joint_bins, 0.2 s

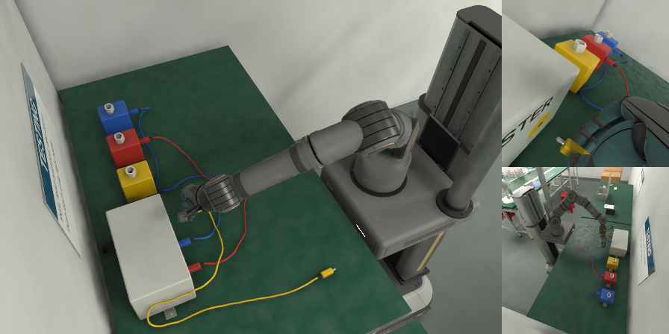R joints -37 42 -45 93 -14 43 107, 565 -73 47, 26 1 -97, 2 -100 0, 8, tips 12 29 104, 18 49 105, 3 50 105. Torso joints 461. Base. Camera 653 538 940, -25 -59 -77, -92 40 -1

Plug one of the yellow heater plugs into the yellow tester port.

133 134 130 117 131 132 127 0 128 128 128 128 128 128 128 128 128 128 128 128 128
